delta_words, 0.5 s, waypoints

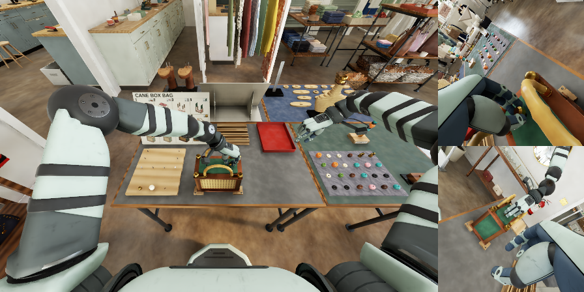R 327 431 383, -17 98 -2, -98 -17 -12, 18, tips 13 18 104, 13 61 106, 5 36 62, -8 34 56. L 47 522 336, -1 100 0, -100 -1 -2, 8, tips 12 -28 104, 19 -49 106, 5 -48 105, -9 -36 47. Base. Head 0 50. Camera 682, 0 77 64, 100 0 0

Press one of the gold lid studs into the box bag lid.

R open 1t500500500i500500500m500500500r501500500 L down 7 close 7t502484494i498510496m500509495r500500500 E501500
